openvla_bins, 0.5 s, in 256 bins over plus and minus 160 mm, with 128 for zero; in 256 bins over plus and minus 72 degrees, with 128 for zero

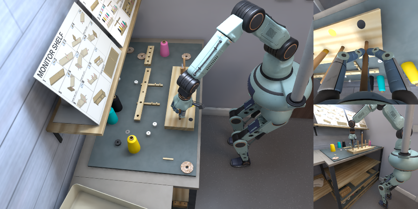R 117 38 1344, -6 52 85, -79 49 -36, 6, tips 0 -10 147, 10 6 146, -10 6 146. Base. Camera 2053, -8 -61 -79

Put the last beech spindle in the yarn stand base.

128 135 137 118 138 121 0 128 125 130 133 131 131 124 130 131 128 128 128
